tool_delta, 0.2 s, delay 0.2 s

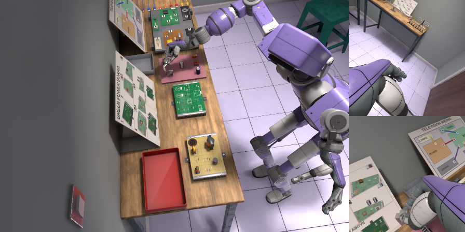R -124 1052 1113, -51 59 -62, -77 -1 63, 0, tips 15 36 123, 17 51 125, 6 45 62, -10 44 55. L 326 836 302, -70 57 -44, -68 -34 65, 96, tips 15 12 123, 21 -106 124, 4 -106 125, -13 -107 122. Base. Camera 1197, -6 81 58, 100 8 0

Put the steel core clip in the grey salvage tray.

R499603521483501512501t509546469i512455463m500500500r500500500 L500500500
